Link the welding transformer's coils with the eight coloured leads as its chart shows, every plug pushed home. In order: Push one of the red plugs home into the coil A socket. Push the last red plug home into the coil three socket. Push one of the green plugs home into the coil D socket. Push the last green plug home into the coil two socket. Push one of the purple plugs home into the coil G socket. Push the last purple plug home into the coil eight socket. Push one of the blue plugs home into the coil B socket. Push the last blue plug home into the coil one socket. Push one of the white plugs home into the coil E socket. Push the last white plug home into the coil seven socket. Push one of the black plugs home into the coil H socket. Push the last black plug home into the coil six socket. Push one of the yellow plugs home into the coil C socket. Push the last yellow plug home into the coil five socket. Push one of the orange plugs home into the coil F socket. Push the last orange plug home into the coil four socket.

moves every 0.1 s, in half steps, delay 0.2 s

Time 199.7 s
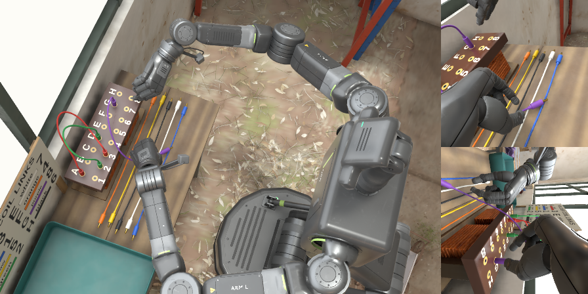C570 R473836409429569488497479402007t515532625i515564626m506543574r490540566l478539559e582816445 L487864373524595520550505413005t515467624i516439625m506457574r490460566l478461559e508807269

R522506487470530489500 L497508503
R522508487471528487500e536506516
R520506486472528489500
R520506486472530489500
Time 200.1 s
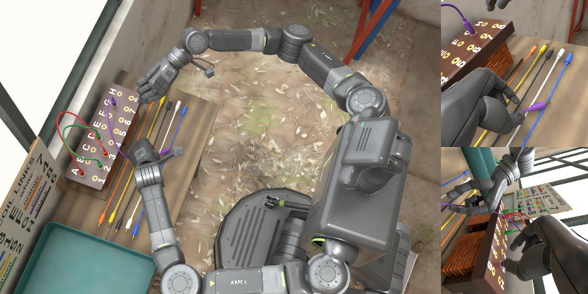C570 R478838407433573488472460413006t515532624i516562625m506543574r490540566l478539559e590819448 L486868375528594519557500418006t515468624i516438626m506457574r490460566l478461559e508807271

R520506486472528489500
R522508487472528489500
R521508489472530489500
R521510489471530487500
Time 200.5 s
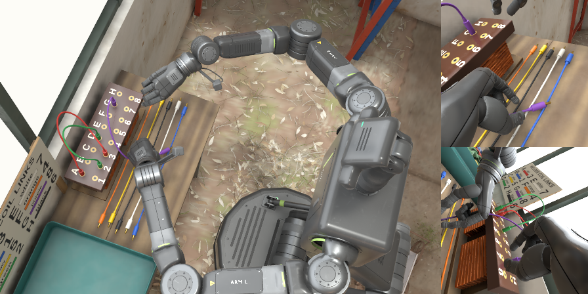C570 R481840405436576487455449427006t515532624i516562625m506543574r490540566l478539559e596818451 L486868375528594519557500418006t515468624i516438626m506457574r490460566l478461559e508807271

R522508485471530487500e522500506
R520510483471528487500e522532493
R520510483471530490500
R520512486470530489500t500504500i500498500
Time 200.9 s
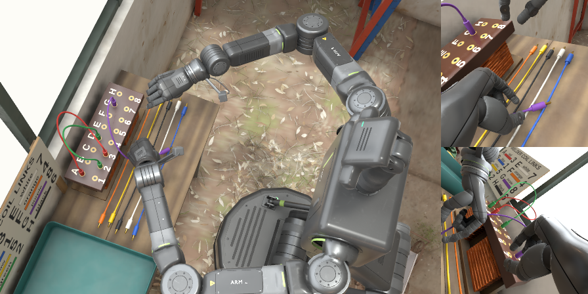C570 R485842403439578485438442448006t515532624i516562625m506543574r490540566l478539559e601818452 L486867375528594519557500418006t515468624i516438626m506457574r490460566l478461559e508807271

R521512489472530489500t500505500i500496500
R519514490471530487500t500505500
R521514489472530489500t500505500i500496500
R519514488472530489500t500505500i501496500
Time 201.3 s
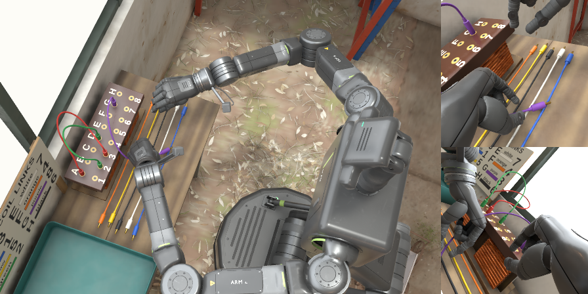C570 R489845400442579481425439473001t515535625i516559625m506543574r490540566l478539559e607833446 L486868375528594519557500418006t515468624i516438626m506457574r490460566l478461559e508807271

R519516488472530489500t500505500i501496500
R521518489472530489500t500504500i501496500
R521518489471530487500i500496500
R522518487472530486500t500505498i500495498m500500499r500500499
